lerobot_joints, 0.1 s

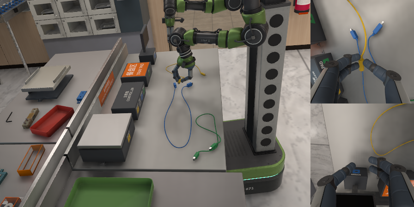R joints 1 -19 119 -40 -93 -94, 357 -295 153, 8 0 -100, 1 100 0, 29, tips 0 -24 145, 12 23 146, -12 23 146. L joints -24 -17 108 -1 -110 -4, 339 99 88, 31 -18 -93, -82 44 -36, 5, tips 0 10 143, 12 -12 145, -12 -13 145. Torso joints 730. Base. Camera 400 1439 866, 6 -83 -56, -99 3 -14
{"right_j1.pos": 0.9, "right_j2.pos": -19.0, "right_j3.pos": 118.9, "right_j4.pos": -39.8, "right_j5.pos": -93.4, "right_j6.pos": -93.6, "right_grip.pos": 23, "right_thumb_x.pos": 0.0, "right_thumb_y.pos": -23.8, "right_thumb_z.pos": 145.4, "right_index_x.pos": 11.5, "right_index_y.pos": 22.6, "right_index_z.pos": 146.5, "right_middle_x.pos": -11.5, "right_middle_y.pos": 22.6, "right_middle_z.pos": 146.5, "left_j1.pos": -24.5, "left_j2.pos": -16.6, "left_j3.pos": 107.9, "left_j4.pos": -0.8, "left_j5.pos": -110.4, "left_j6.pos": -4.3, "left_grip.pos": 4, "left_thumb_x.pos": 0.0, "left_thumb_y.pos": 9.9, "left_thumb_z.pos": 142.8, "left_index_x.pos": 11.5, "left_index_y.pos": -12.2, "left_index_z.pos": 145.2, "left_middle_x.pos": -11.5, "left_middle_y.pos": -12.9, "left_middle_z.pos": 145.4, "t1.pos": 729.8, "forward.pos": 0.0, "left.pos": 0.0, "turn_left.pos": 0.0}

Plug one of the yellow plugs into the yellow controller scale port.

{"right_j1.pos": 0.9, "right_j2.pos": -19.0, "right_j3.pos": 118.8, "right_j4.pos": -39.8, "right_j5.pos": -93.4, "right_j6.pos": -93.7, "right_grip.pos": 24, "right_thumb_x.pos": 0.0, "right_thumb_y.pos": -24.0, "right_thumb_z.pos": 145.4, "right_index_x.pos": 11.5, "right_index_y.pos": 22.9, "right_index_z.pos": 147.0, "right_middle_x.pos": -11.5, "right_middle_y.pos": 22.9, "right_middle_z.pos": 147.0, "left_j1.pos": -21.6, "left_j2.pos": -13.5, "left_j3.pos": 104.8, "left_j4.pos": -16.3, "left_j5.pos": -110.6, "left_j6.pos": -27.9, "left_grip.pos": 0, "left_thumb_x.pos": 0.0, "left_thumb_y.pos": 2.1, "left_thumb_z.pos": 139.7, "left_index_x.pos": 11.5, "left_index_y.pos": -5.4, "left_index_z.pos": 142.6, "left_middle_x.pos": -11.5, "left_middle_y.pos": -5.0, "left_middle_z.pos": 142.3, "t1.pos": 729.8, "forward.pos": 0.0, "left.pos": 0.0, "turn_left.pos": 0.0}
